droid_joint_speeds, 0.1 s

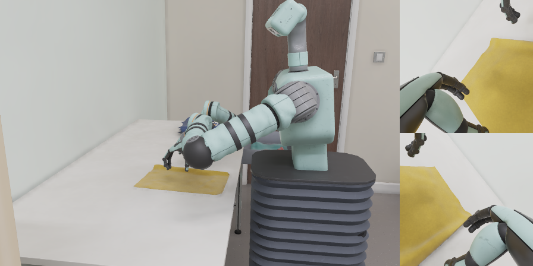R joints 26 36 -25 125 58 -109 74, 451 -175 885, -1 1 -100, 99 14 0, 59, tips 13 4 104, 18 75 105, 3 75 105. L joints 62 36 -67 114 61 -100 104, 454 23 883, 0 0 -100, -97 24 0, 59, tips 13 -3 104, 18 -75 105, 3 -75 105. Torso joints 255. Base. Camera 157 1303 1359, 16 -95 -25, -99 -16 0

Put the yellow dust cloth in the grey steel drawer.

[-0.02, -0.28, -0.32, -0.14, -0.45, 0.04, 0.16, 0.27, 0.000, 0.000, 0.000, 0.000, 0.000, 0.000, 0.000, 0.000, 0.000, -0.14, -0.12, -0.12, -0.20, -0.30, 0.20, -0.09, 0.26, 0.000, 0.000, 0.000, 0.000, 0.000, 0.000, 0.000, 0.000, 0.000, 0.000, 0.000, 0.000, 0.00]
